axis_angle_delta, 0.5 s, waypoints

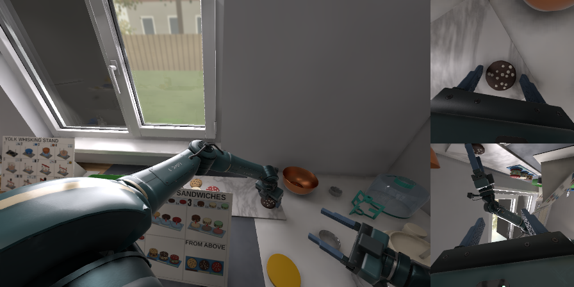R 477 -26 210, 19 97 -16, -94 14 -30, 80. L 631 149 36, 34 -6 -94, -18 -98 0, 80. Base. Head 39 30. Camera 100 57 620, 67 54 -50, 63 -78 0

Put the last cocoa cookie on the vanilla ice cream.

right position: 0.0 0.0 0.0; rotation: 0.90 -0.27 0.33 0.1
left position: 0.0 0.0 -0.8; gripper: 7.7
base: 0.0 0.0 0.0
head: -0.1 0.0
